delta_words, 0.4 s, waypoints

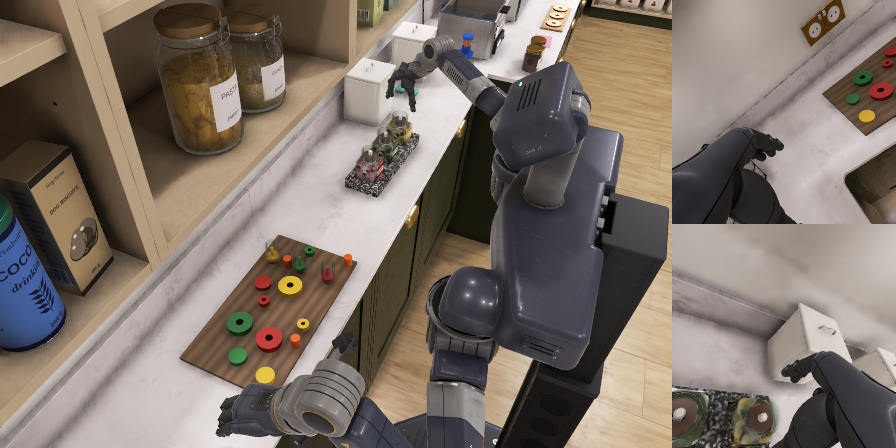R 203 867 1498, 0 100 -1, -59 1 81, 95, tips 15 -9 124, 23 101 126, 6 101 125, -10 40 66, -21 39 60. L -102 787 388, 0 100 0, 90 0 -44, 96, tips 15 12 123, 21 -106 124, 4 -106 125, -13 -107 122, -28 -104 102. Base. Camera 1047, 0 68 73, 100 0 0

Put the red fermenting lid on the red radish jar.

R left 22 down 6 near 71 ccw 8 close 22t500513501i500491499m500489500l501500499 L right 0 tipaway 0 B500500500
